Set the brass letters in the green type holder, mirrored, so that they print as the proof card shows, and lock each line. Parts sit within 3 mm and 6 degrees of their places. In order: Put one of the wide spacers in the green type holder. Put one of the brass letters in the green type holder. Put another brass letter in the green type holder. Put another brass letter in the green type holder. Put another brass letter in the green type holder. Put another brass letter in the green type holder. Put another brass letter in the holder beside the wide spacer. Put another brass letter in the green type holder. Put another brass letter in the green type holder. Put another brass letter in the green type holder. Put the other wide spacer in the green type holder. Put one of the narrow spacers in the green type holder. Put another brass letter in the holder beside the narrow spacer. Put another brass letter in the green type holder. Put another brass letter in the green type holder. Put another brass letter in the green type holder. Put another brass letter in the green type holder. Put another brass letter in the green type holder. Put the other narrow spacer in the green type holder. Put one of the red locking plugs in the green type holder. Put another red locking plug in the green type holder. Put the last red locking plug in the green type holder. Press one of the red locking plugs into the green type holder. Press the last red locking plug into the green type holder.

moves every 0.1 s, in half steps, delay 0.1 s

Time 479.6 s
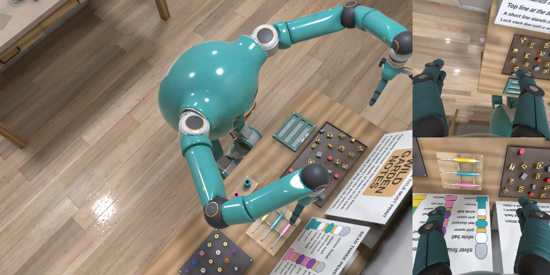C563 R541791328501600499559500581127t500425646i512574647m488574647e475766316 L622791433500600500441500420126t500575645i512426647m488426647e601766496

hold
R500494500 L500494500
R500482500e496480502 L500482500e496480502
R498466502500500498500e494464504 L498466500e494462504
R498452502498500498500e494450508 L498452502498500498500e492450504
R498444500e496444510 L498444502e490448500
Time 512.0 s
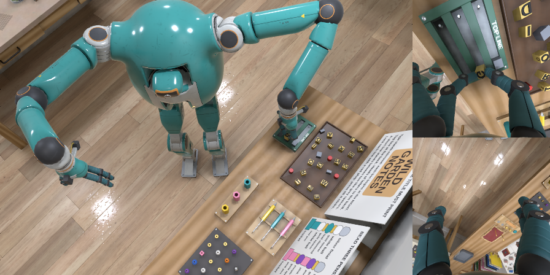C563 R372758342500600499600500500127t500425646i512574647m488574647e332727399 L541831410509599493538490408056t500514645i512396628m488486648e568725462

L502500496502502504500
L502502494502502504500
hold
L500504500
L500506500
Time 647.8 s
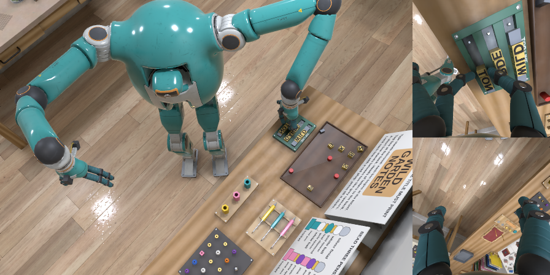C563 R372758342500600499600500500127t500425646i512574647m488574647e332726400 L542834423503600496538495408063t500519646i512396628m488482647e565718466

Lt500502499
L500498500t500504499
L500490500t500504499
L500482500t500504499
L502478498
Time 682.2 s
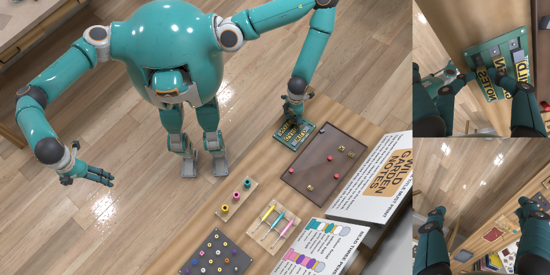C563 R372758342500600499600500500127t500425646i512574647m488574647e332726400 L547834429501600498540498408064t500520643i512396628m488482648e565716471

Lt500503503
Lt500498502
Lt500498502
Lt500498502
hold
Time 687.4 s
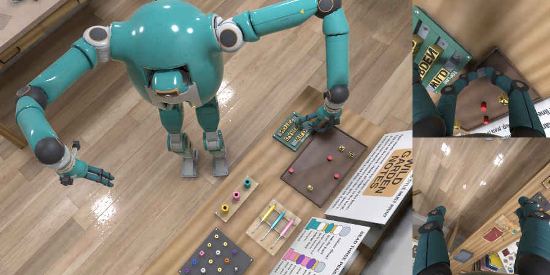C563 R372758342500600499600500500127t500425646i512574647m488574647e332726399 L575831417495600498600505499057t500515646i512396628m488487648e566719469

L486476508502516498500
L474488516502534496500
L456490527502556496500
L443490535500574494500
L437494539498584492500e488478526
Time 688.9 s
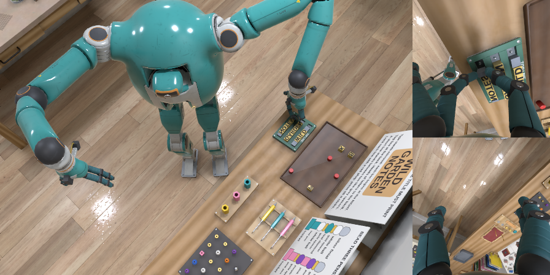C563 R372758342500600499600500500127t500425646i512574647m488574647e332726399 L550831432505600496540494409056t500515646i512396628m488487648e563712475

hold
hold
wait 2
L500500498500498500500
L500504498498494498500
L498506498498494498500
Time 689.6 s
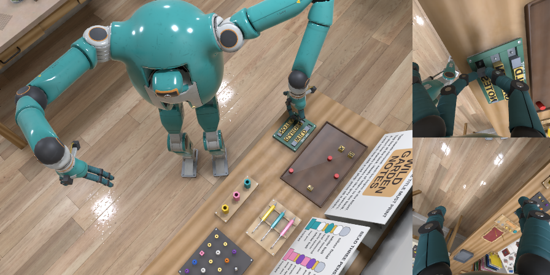C563 R372758342500600499600500500127t500425646i512574647m488574647e332726400 L550832432505600496542494410056t500515646i512396628m488487648e563712474

L498506500
L498504500
L498504502
L496504500
L496504498
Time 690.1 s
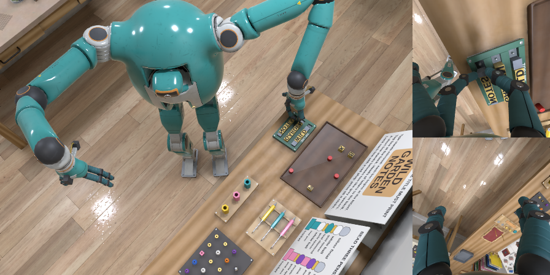C563 R372758342500600499600500500127t500425646i512574647m488574647e332726400 L549833432506600495543493410056t500515646i512396628m488487648e564713473

hold
L498504496
hold
hold
hold
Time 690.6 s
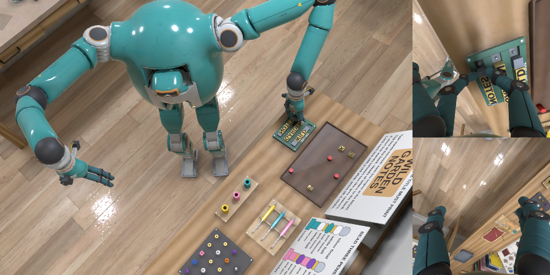C563 R372758342500600499600500500127t500425646i512574647m488574647e332726400 L549834431506600495543493410056t500515646i512396628m488487648e564714473

Lt500504499m500496499
hold
hold
Lt500506500m500496500
Lt500503500
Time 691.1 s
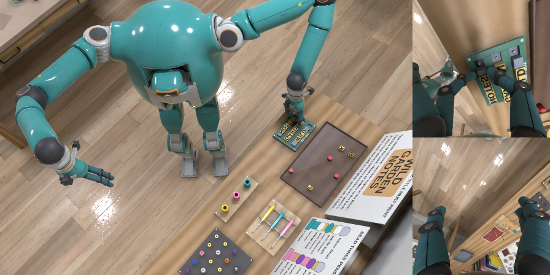C563 R372758342500600499600500500127t500425646i512574647m488574647e332726400 L549834431506600495543493410062t500519645i512396628m488483647e564714473

Lt500503501m500498500
Lt500503502
hold
Lt500503502
hold
hold
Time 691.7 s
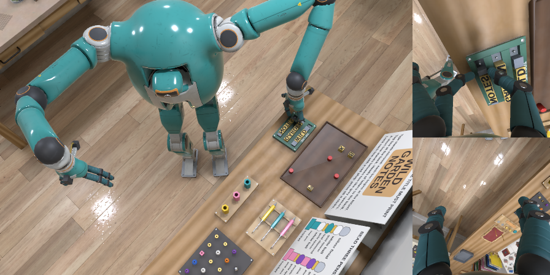C563 R372758342500600499600500500127t500425646i512574647m488574647e332726400 L549833431506600495543493410064t500520646i512396628m488481647e564714473

Lt500504500
hold
L502494498t500505499
L502486498
L500480498t500503500
L502480494500498500500t500499500
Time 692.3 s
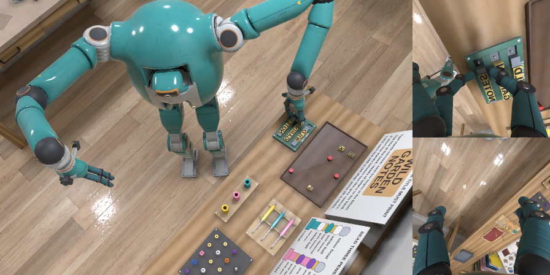C563 R372758342500600499600500500127t500425646i512574647m488574647e332726400 L549831431506600495543493410069t500524645i512396628m488481647e563712474

L512486478502490500500t500497501
L523492458502482502500
L537494429502472504500t500498500
L550494405502462504500
L554496395504456504500
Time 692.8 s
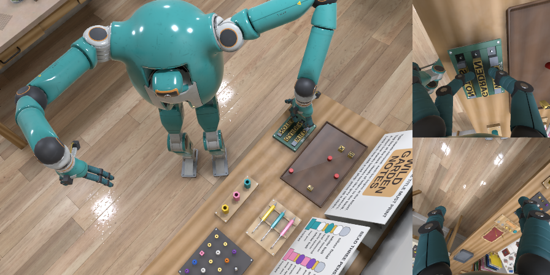C563 R372758342500600499600500500127t500425646i512574647m488574647e332726400 L557828416504600498561496421065t500521645i512396628m488481647e565717470

L554496395502456504500
L552498395500456504500
L554502395500456504500
L554508395500456504500
L554510397500458504500e493558420
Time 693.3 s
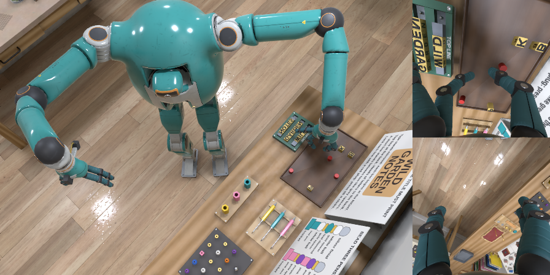C563 R372758342500600499600500500127t500425646i512574647m488574647e332726400 L571828387498600501588502453065t500521645i512396628m488481647e568734453

L552510405500460504500e485552420
L547508415498466502500e481550428
L533512441498474500500e485546446
L523506462498484500500e487528464
L514504482500492498500
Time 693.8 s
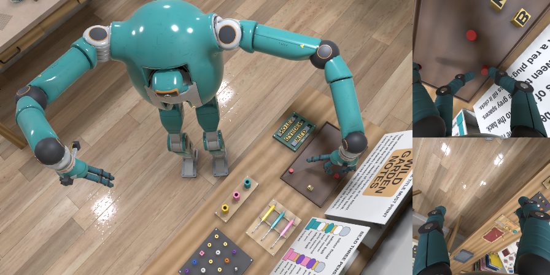C563 R372758342500600499600500500127t500425646i512574647m488574647e332726399 L581830368494600500598506480065t500521645i512396628m488481647e564746435

L504502494
L502504502
hold
hold
hold
L498510502
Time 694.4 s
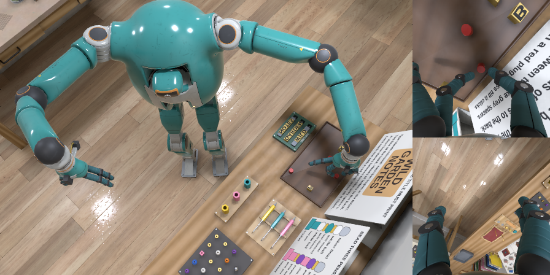C563 R372758342500600499600500500127t500425646i512574647m488574647e332726400 L581831367495600500598505481065t500521645i512396628m488481647e564747434

L498520504
L498522502
L500518500
hold
hold
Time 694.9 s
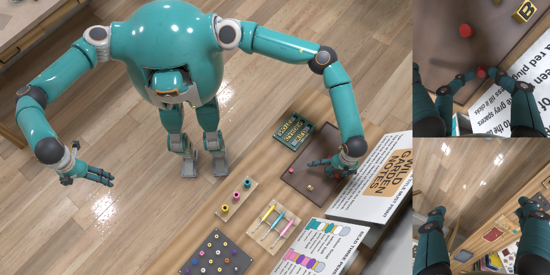C563 R372758342500600499600500500127t500425646i512574647m488574647e332726400 L581835368495600500598505481065t500521645i512396628m488481647e563749434

hold
Lt500495500m500504500
hold
hold
Lm500504500
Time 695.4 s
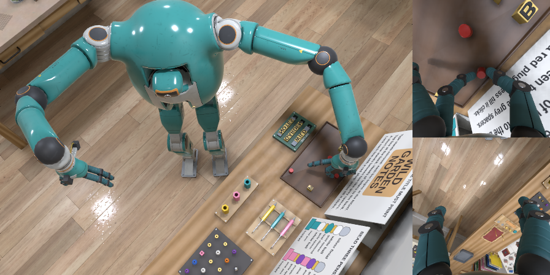C563 R372758342500600499600500500127t500425646i512574647m488574647e332726400 L581835368495600500598505481059t500516645i512396628m488484647e563749434

Lm500505500
hold
Lm500505499
Lt500498500m500506498
Lt500497500m500507498
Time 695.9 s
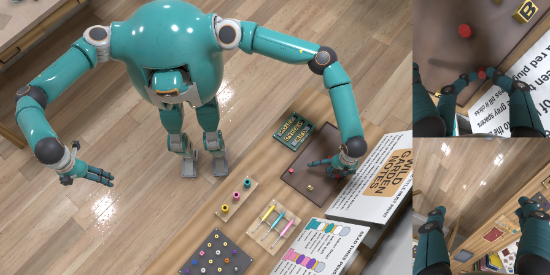C563 R372758342500600499600500500127t500425646i512574647m488574647e332726400 L581835368495600500598505481057t500517646i512396628m488488647e563749434

Lt500496500m500507498
Lt500495499
Lt500494498m500508497
L500500500
L500490500
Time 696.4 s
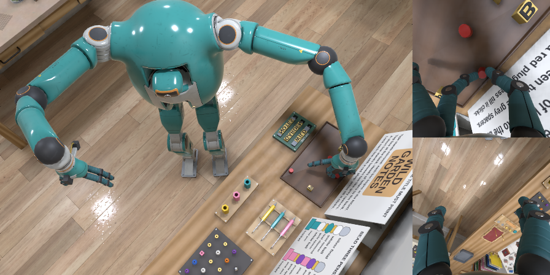C563 R372758342500600499600500500127t500425646i512574647m488574647e332726400 L581835368495600500598505481056t500516646i512396628m488488647e563749434

L500478500
L500468502
L498466506
L492474522500508502500
L487484544500518502500
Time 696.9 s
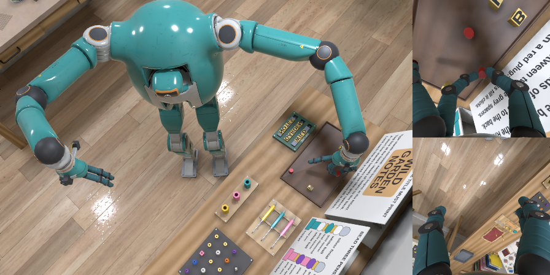C563 R372758342500600499600500500127t500425646i512574647m488574647e332726400 L580828370495600500598505478056t500516646i512396628m488488647e565744438

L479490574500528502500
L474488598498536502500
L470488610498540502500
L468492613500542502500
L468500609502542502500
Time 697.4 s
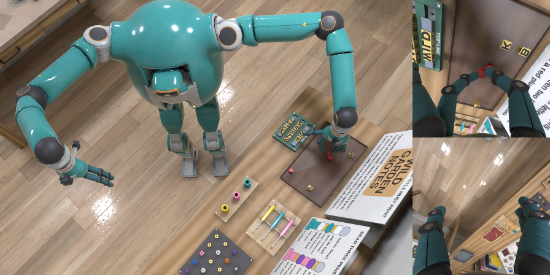C563 R372758342500600499600500500127t500425646i512574647m488574647e332726400 L574825393495600500587505451056t500516646i512396628m488488647e568732455

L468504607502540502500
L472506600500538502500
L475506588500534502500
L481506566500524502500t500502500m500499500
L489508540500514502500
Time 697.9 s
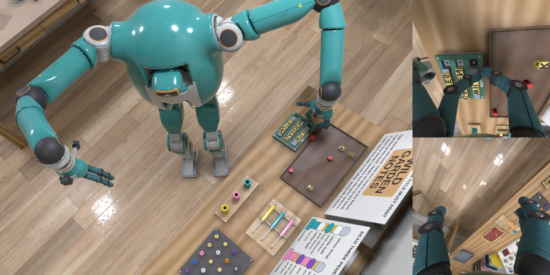C563 R372758342500600499600500500127t500425646i512574647m488574647e332726400 L566827421495600502563505423049t500512645i512396628m488495645e564715471

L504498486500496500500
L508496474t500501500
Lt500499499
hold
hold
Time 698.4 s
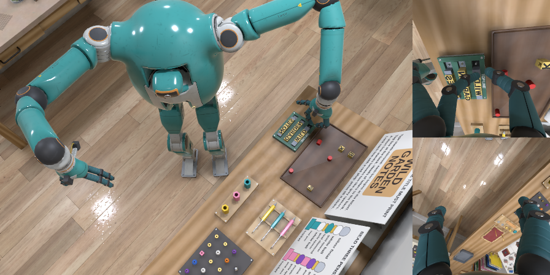C563 R372758342500600499600500500127t500425646i512574647m488574647e332726400 L567827419494600502565505424054t500514644i512396628m488491646e565716471

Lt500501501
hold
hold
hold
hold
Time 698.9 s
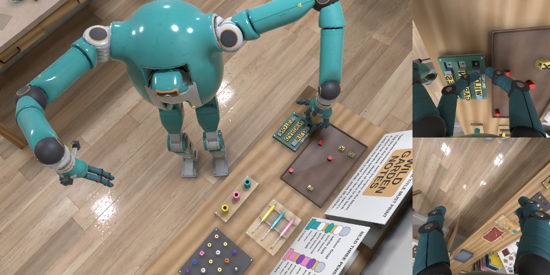C563 R372758342500600499600500500127t500425646i512574647m488574647e332726400 L567827419494600502565505424055t500515645i512396628m488491646e565716471

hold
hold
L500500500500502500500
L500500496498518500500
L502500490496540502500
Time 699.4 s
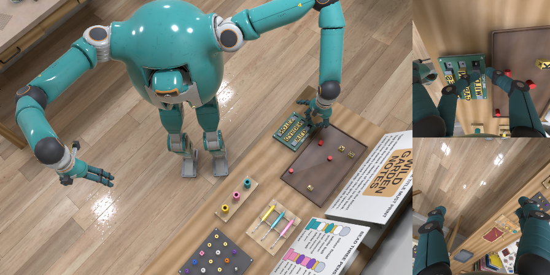C563 R372758342500600499600500500127t500425646i512574647m488574647e332726400 L567827419495600502563505422055t500515646i512396628m488491646e565716471

L502500484494568506500
L502502480494590508500
L504502478494598510500
L504502476494602512500
L504502476498602512500
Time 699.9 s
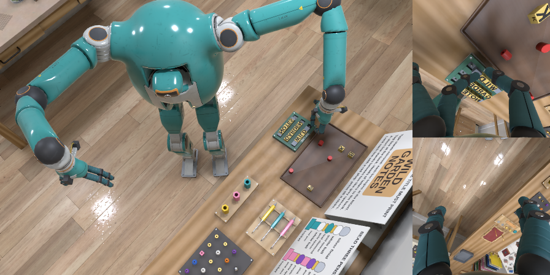C563 R372758342500600499600500500127t500425646i512574647m488574647e332726400 L567827414489599503494502400055t500515646i512396628m488490646e566718468

L504502476500602512500
L504504474502602514500
L502506476504600512500
L502506476506600510500
L502506476508602510500
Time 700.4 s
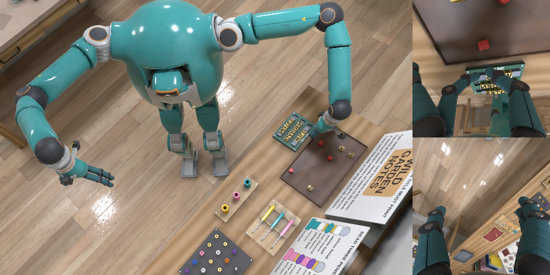C563 R372758342500600499600500500127t500425646i512574647m488574647e332726400 L568828408486598517415497448055t500515646i512396628m488490646e568728460

Re500500500 L500506474510602508500e499536452
L500508474512600506500e495528454
L498508474512602502500
L500508478512600500500
L498508480512592500500
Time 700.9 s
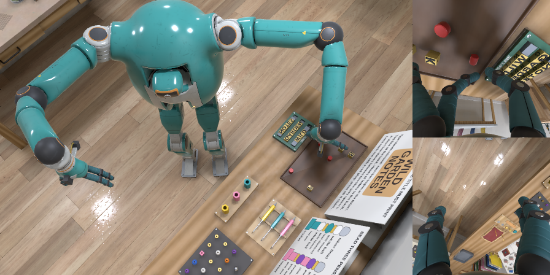C563 R372758342500600499600500500127t500425646i512574647m488574647e332726400 L568830401510594533413492548055t500515646i512396628m488490646e568738447

L498508482510580498500
L498506486506560498500
L500504492504538498500
L500508496502518498500
L500512500
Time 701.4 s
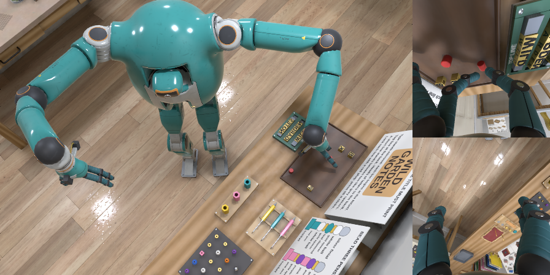C563 R372758342500600499600500500127t500425646i512574647m488574647e332726400 L569832398527592529445490583055t500515646i512396628m488490646e567741444

L500508502500500500500
L500504500
hold
L500500500
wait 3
Lt500505500m500496499
hold
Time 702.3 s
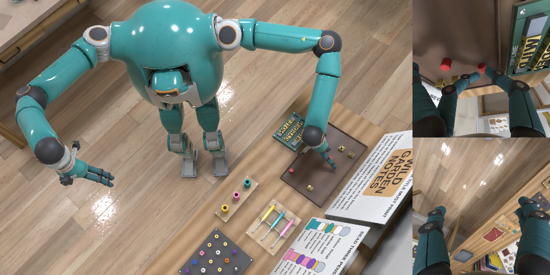C563 R372758342500600499600500500127t500425646i512574647m488574647e332726400 L569833398527592529445490583055t500516646i512396628m488490646e567741443

Lm500496500
Lm500494501
Lm500494501
Lm500495501
hold
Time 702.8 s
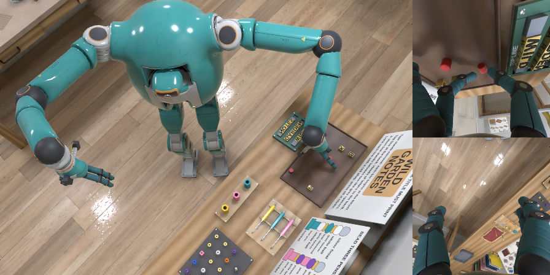C563 R372758342500600499600500500127t500425646i512574647m488574647e332726400 L569833398527592529445490583064t500520646i512396628m488483646e567741443

hold
hold
L500502500
L500506502498500502500
L500508502
L500508502498498502500
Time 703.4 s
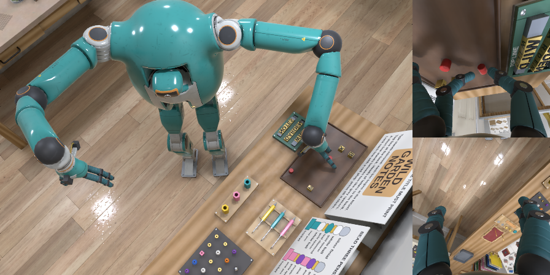C563 R372758342500600499600500500127t500425646i512574647m488574647e332726400 L569834398526592528445490583064t500520646i512396628m488481647e567741444

L502510502
L502508504500500500500
L502508504
L502508504
L502510504
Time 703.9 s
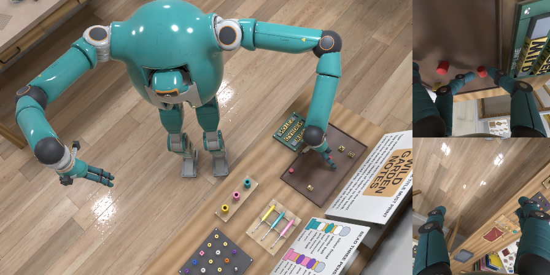C563 R372758342500600499600500500127t500425646i512574647m488574647e332726400 L569836399526592528445490583064t500520646i512396628m488481647e567742444

L502510502
L502508502
L502508504
hold
hold
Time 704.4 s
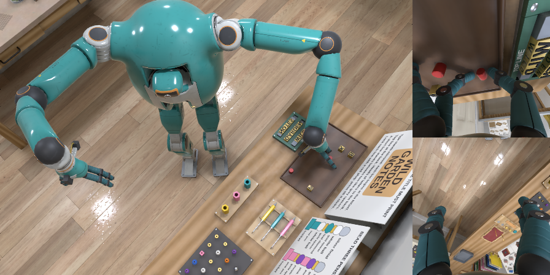C563 R372758342500600499600500500127t500425646i512574647m488574647e332726400 L570838399526592528445490583064t500520645i512396628m488481647e567743444

L500504500
hold
Lm500499500
Lm500498499
L500502500t500500499
L500500500m500499500
hold
R500500500 L500500500t500500501m500501500
Lt500501501m500501500
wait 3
L500500500t500500501
L500498500
Lt500499500
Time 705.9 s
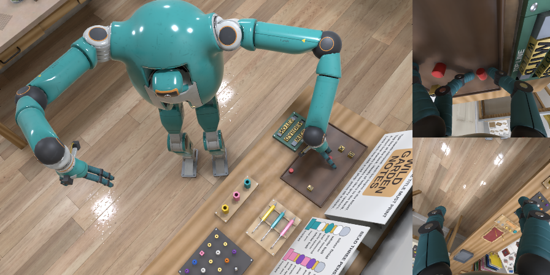C563 R372758342500600499600500500127t500425646i512574647m488574647e332726400 L570838399526592528445490583064t500520645i512396628m488480646e567743444

Lt500500499
Lt500501500
Lt500501500
Lt500496500m500503501
hold
Lt500496500m500503501
Lm500504500
Lm500504500
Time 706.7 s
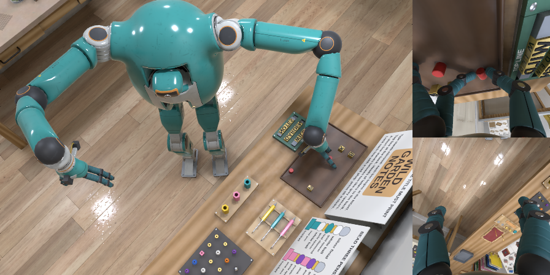C563 R372758342500600499600500500127t500425646i512574647m488574647e332726400 L570838399526592528445490583059t500516645i512396628m488484647e567743444

Lm500505500
Lm500505499
Lm500505499
Lt500499500m500506499
Lt500498499
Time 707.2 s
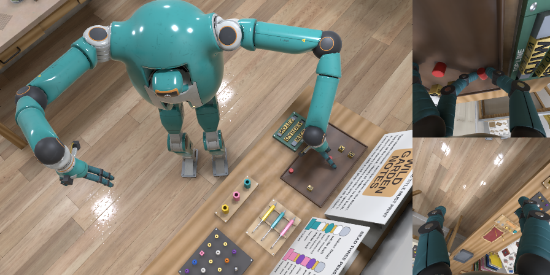C563 R372758342500600499600500500127t500425646i512574647m488574647e332726400 L570838399526592528445490583057t500517646i512396628m488488647e567743444

Lt500496499m500507498
Lt500495498m500508497
Lt500494498m500507497
L500500500
L500498500
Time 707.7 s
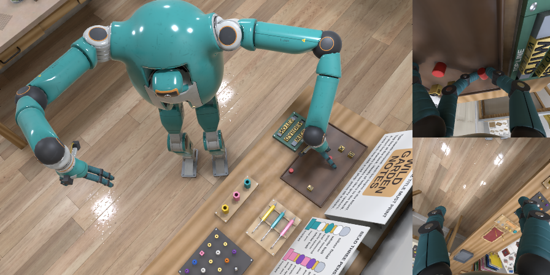C563 R372758342500600499600500500127t500425646i512574647m488574647e332726400 L570838399526592528445490583056t500516646i512396628m488489647e567743444

L500494500
L500490500
L500488500
L500488500
L502488500
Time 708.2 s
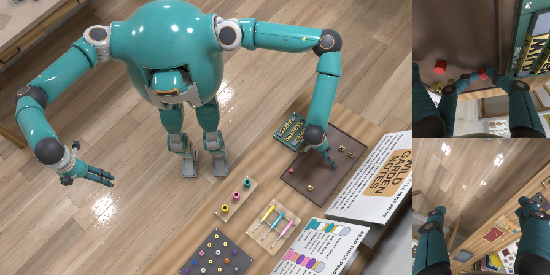C563 R372758342500600499600500500127t500425646i512574647m488574647e332726400 L570836400526592528445490583056t500516646i512396628m488489647e567742445

L502492498
hold
L498500500
hold
L502498500500498498500
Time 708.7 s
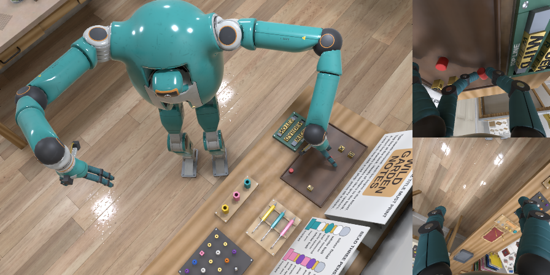C563 R372758342500600499600500500127t500425646i512574647m488574647e332726400 L570834399526592528445490583056t500516646i512396628m488489647e567741445

L506494500498484488500
L508488500496468474500
L510486502491458464500
L512488502487454458500
L512492502483454456500
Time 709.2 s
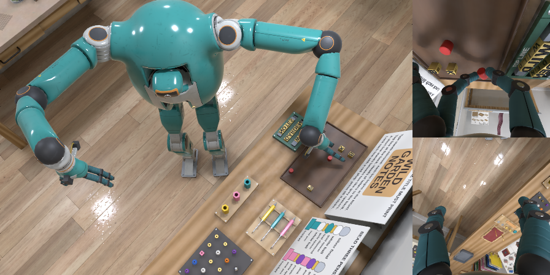C563 R372758342500600499600500500127t500425646i512574647m488574647e332726400 L572831400539586532423512563056t500516646i512396628m488489647e567742443

L512494502479454454500
L514494504473452450500
L512494504467452449500
L512496506463458451500
L512498506461464455500
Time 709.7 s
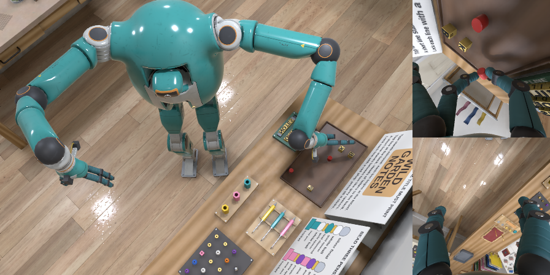C563 R372758342500600499600500500127t500425646i512574647m488574647e332726400 L576829401561572532421559517056t500516646i512396628m488489647e566747439

L514500508459466457500
L512502508455468459500
L510504508447470457500
L510506510439470455500
L510508512437474459500
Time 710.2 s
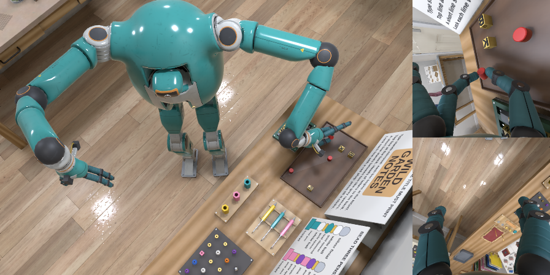C563 R372758342500600499600500500127t500425646i512574647m488574647e332726400 L580829403579556524454580462056t500516646i512396628m488489647e566752439

L510510512439480465500
L508512510440482471500
L508514510438484473500
L508516512442488477500e500520508
L506518510450492483500
